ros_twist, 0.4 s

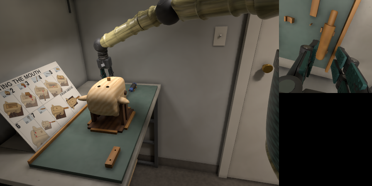R 958 -624 918, 2 -17 -98, 98 17 -1, 37. Base. Camera 293 341 1329, 37 -83 -42, -92 -39 -4

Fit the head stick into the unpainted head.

twist: {linear: {x: -0.003, y: -0.007, z: -0.046}, angular: {x: 0.00, y: 0.00, z: 0.00}}
gripper: {position: 0.037}
cmd_vel: {linear: {x: 0.000, y: 0.000}, angular: {z: 0.002}}
